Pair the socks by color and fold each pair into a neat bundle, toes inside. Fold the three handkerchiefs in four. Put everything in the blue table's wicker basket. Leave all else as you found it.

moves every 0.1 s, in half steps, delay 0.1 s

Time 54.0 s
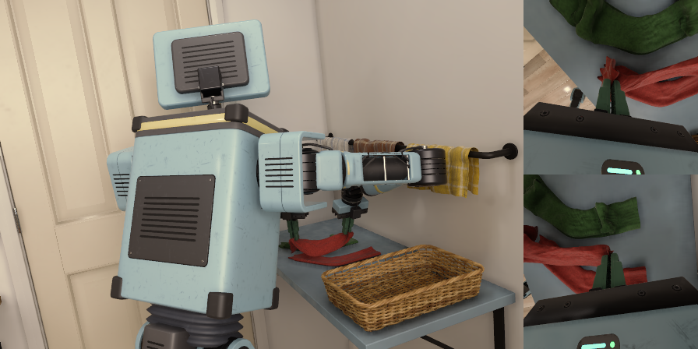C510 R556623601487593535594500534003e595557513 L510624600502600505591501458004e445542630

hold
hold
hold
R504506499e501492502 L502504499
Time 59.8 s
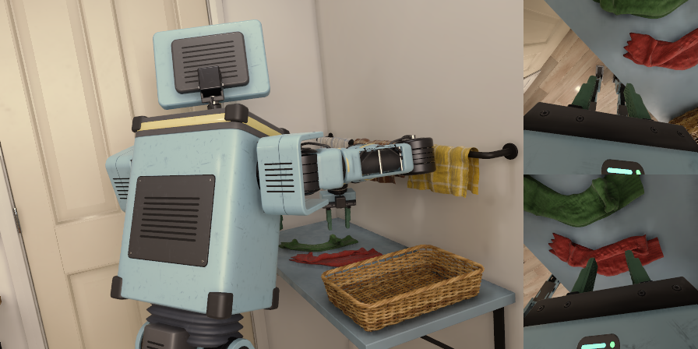C510 R547615594497599510600503504049e591551525 L489609593501600500581500441049e428531635

R492500501498504501500 L484496503
R498500501
L500500500501500502500
hold
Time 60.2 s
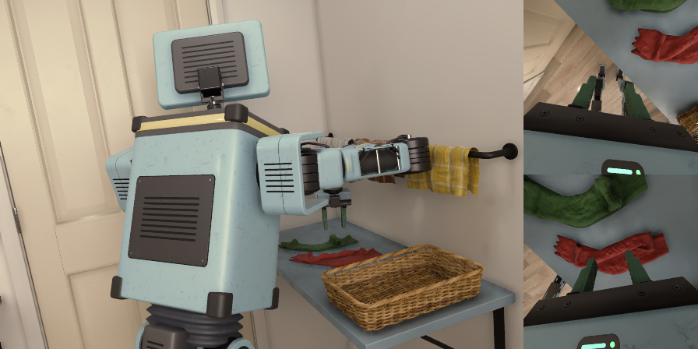C510 R546615594497600508600503501049e591551527 L486608593500600500580500440049e426531636

R499500503
R486500515497506499500
R473502533496512499500
R459504548496516499500
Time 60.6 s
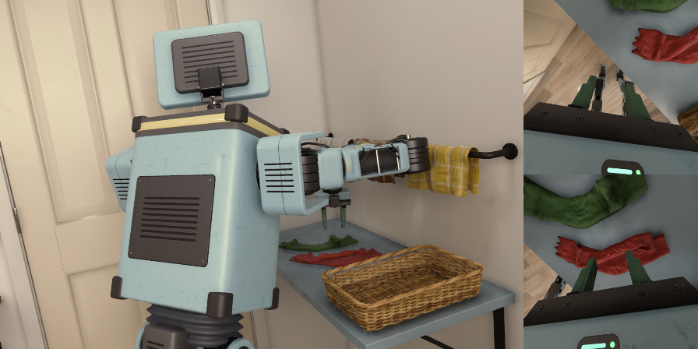C510 R543615596497600507600503498049e588551532 L486608593500600500580500440049e426531636

R450504558495522498500e455498573
R444506560495524498500e448498575
R444508558495524498497
R445510555496524499500
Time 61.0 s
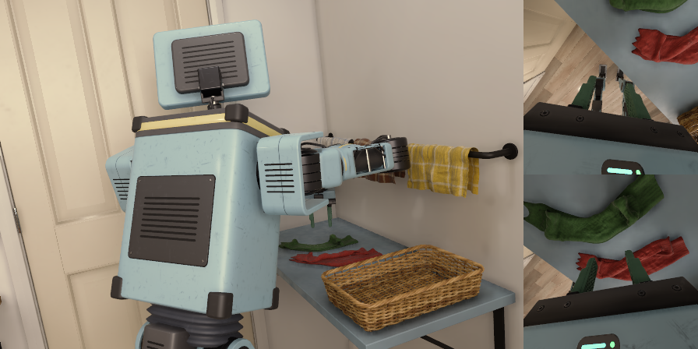C510 R533617609499600504598502481048e577551548 L486608593500600500580500440049e426531636

R446510553496524499500
R447514550495522498500
R446518546497522497500
R447526544499522496500
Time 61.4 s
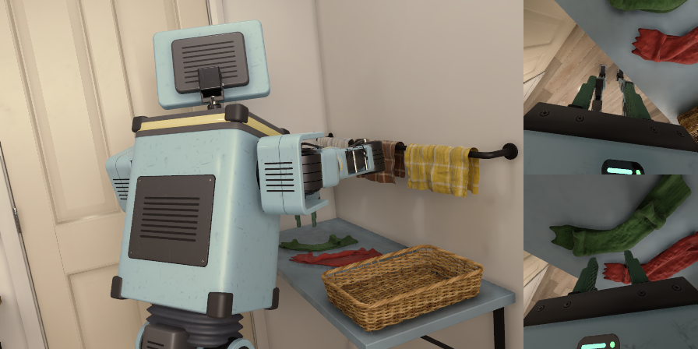C510 R521619620500600499593499464046e563554560 L486608593500600500580500440049e426531636

R449534541499520496500
R452542538499518496500
R458542532499516496500
R467534522499512496500
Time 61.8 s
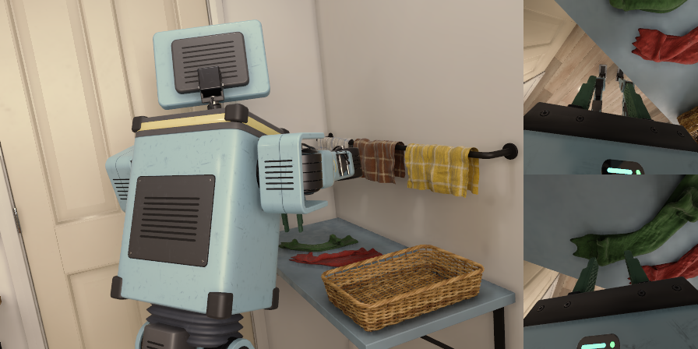C510 R510627629503600497587496450046e548559568 L486608593500600500580500440049e426531636

R477524514501508496500
R488514508501504497500
hold
hold
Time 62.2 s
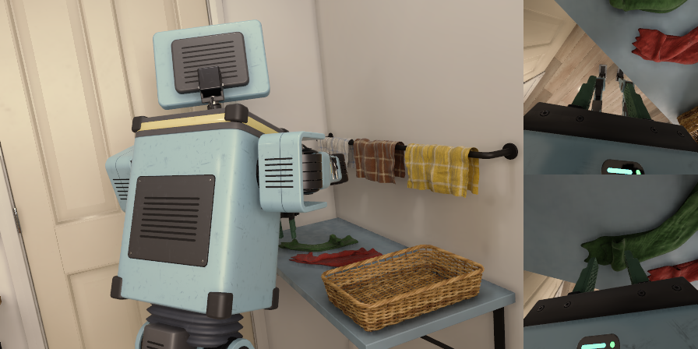C510 R506632632505600497584494446046e543561569 L486608593500600500580500440049e426531636

hold
R502508499
R504514501501500502505
R504518501
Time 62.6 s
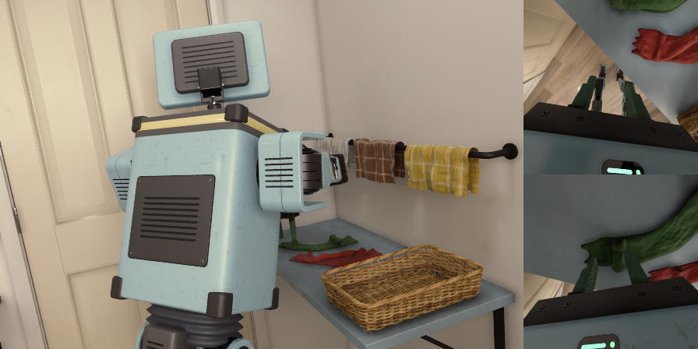C510 R506633632504600497584495446050e543562569 L486608593500600500580500440049e426531636

R503518501500500500504
R502520499
R502518499
hold
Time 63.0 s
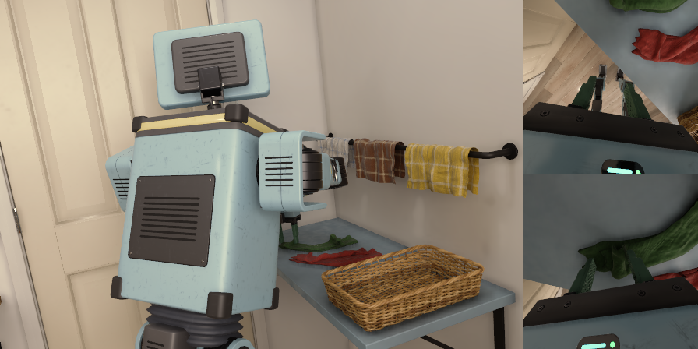C510 R507638632504600497584495446054e542564569 L486608593500600500580500440049e426531636

R500502500
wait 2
R500502500
R500504500
R500506500
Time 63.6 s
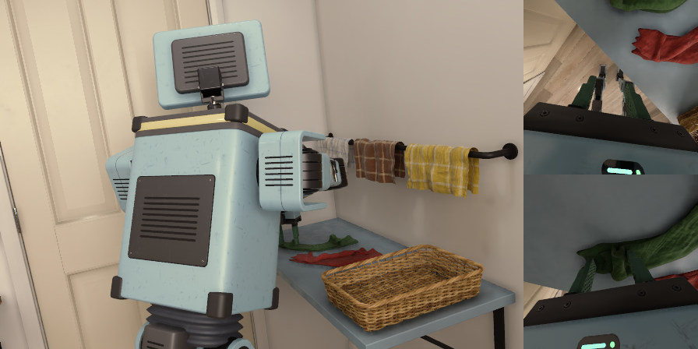C510 R507638632504600497584495446054e542565569 L486608593500600500580500440049e426531636

R500506500
R500506500
R500506500
R500506500
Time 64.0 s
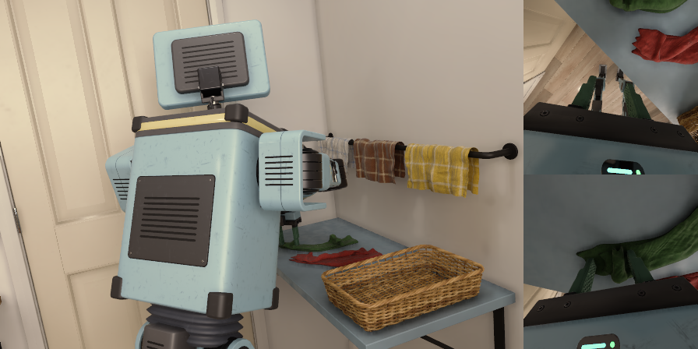C510 R507639632504600497584495446054e542565569 L486608593500600500580500440049e426531636

hold
R499506498500500500500
hold
hold
R502506499500500500494 L500500500
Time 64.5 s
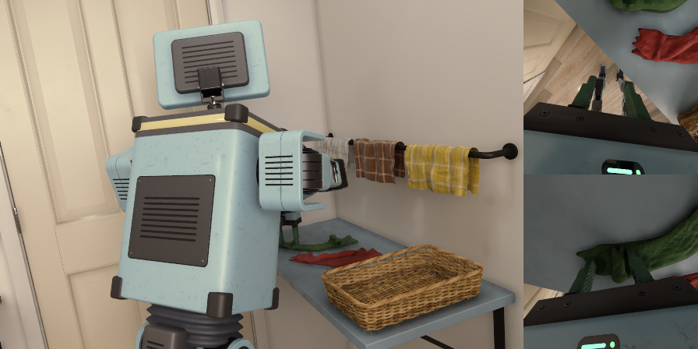C510 R507639632504600498584495446054e542565569 L486608593500600500580500440049e426531636

hold
R503506497499500498492
hold
R505504496498500501493
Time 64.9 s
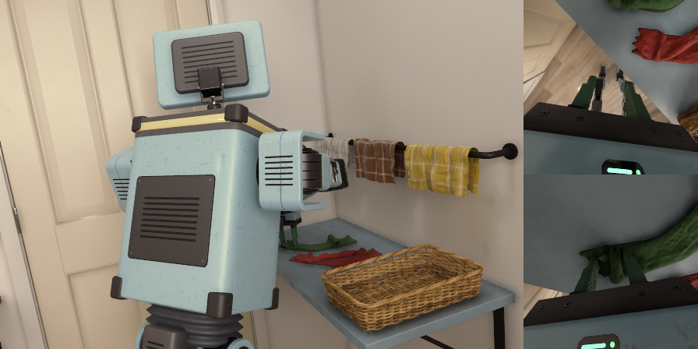C510 R507639632504600498584496446042e543565568 L486608593500600500580500440049e426531636

hold
R503506497499500498494
R503506497499500498500
R504506499500500500490
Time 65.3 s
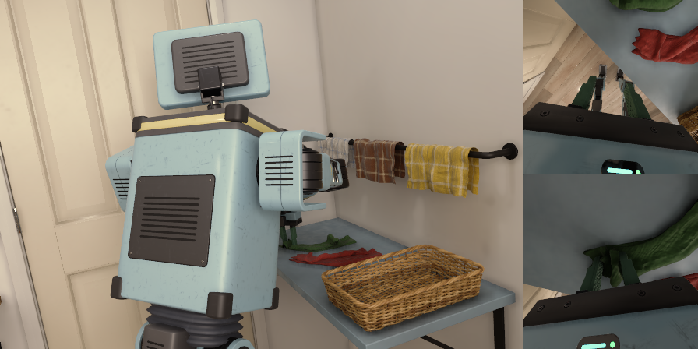C510 R507639631504600498584495446030e543565568 L486608593500600500580500440049e426531636

R506506498
R503506497500500500497
R503506497
R504506499500500500492
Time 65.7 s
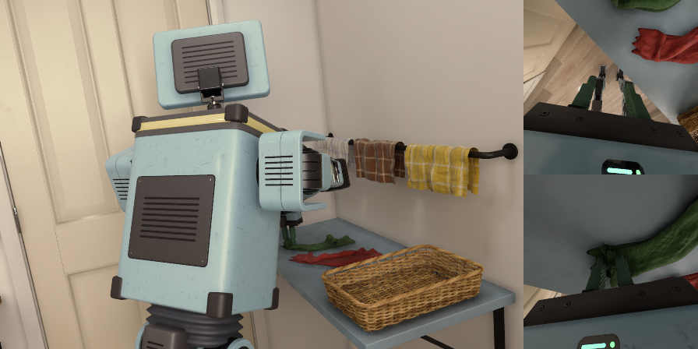C510 R508639631504600498584495446017e544565568 L486608593500600500580500440049e426531636

R504506499
R503506497498500501497
hold
R503508497
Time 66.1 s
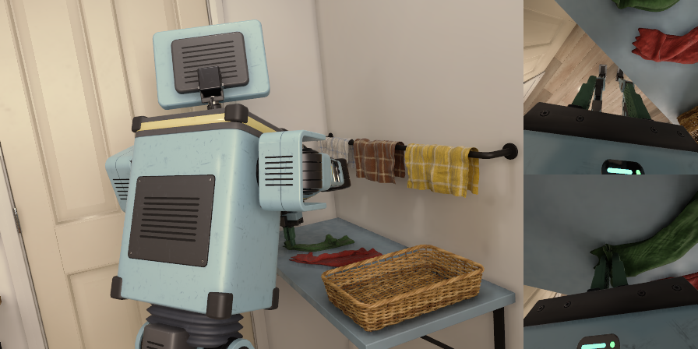C510 R508639631504600497584495446007e544565568 L486608593500600500580500440049e426531636

hold
R505506496
hold
hold
hold
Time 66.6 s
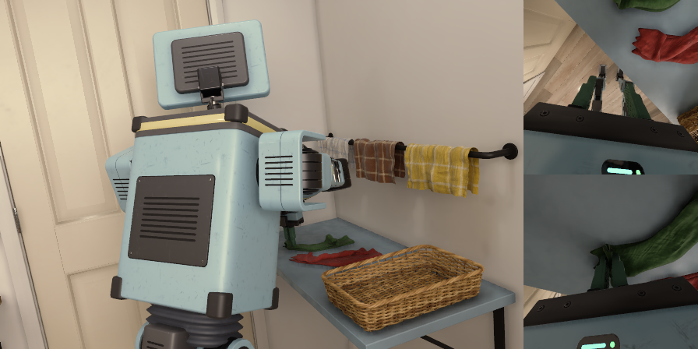C510 R509639630504600497584495446007e545565568 L486608593500600500580500440049e426531636

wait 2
R508488497
R511468494
R517444494
R519430493500498500500
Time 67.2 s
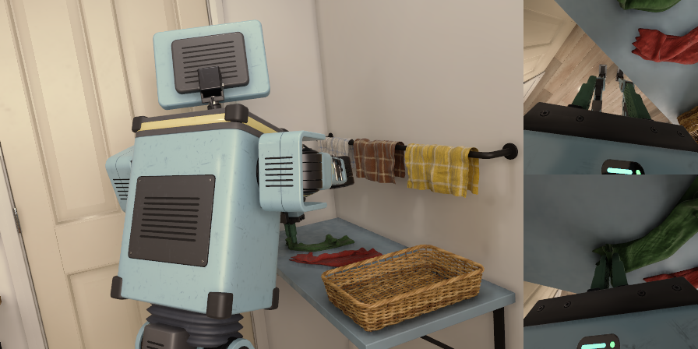C510 R511633629504600497584495446007e549561567 L486608593500600500580500440049e426531636

R523424492500494500500
R525424491501490502500
R527424493501490504500
R527426493501490504500
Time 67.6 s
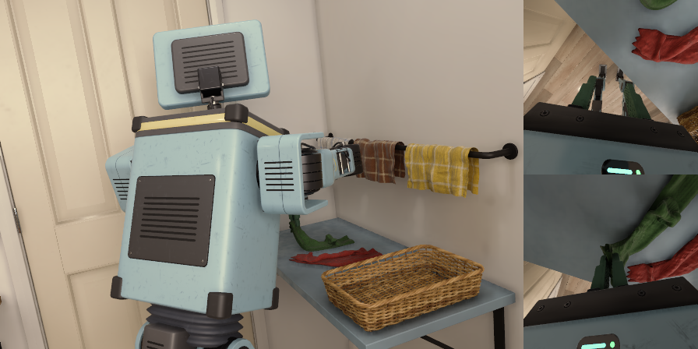C510 R516616628503600499587497451007e556552564 L486608593500600500580500440049e426531636

R525426493501488504500
R525426491501488504500
R524424490501488502500
R523424488500488500500
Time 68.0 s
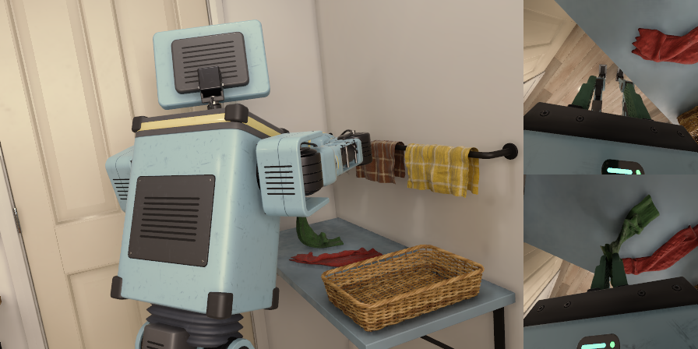C510 R521599626501600500591500459007e563544561 L486608593500600500580500440049e426531636

R521424488500486500500
R519424487498486501500
R518424485498486501500
R518424483500486500500
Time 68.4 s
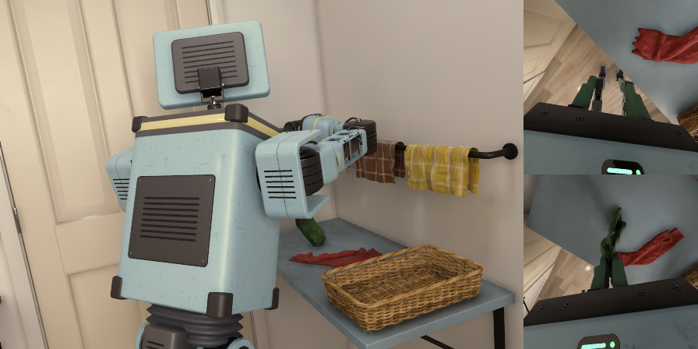C510 R526582623500600500595500469007e566536558 L486608593500600500580500440049e426531636

R514426478500484500500
R512428473500482500500
R512432466500480500500e515456476
R515434463498480501500e515444469
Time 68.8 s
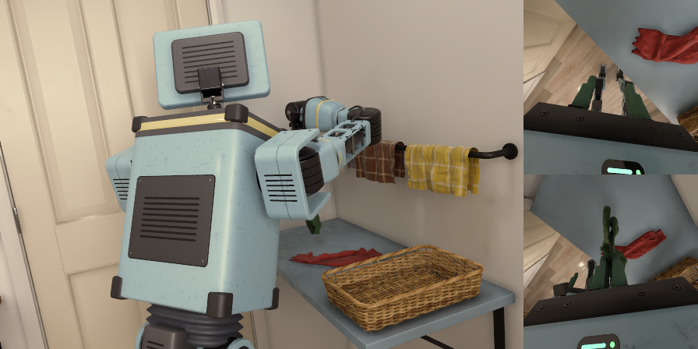C510 R529566617501600501598500482007e569527553 L486608593500600500580500440049e426531636

R514438461498480501500e516452467
R515448463500484500500e517460469
R511458471500488500500e511460471 Le500498500
R507474478498490501500e504472482
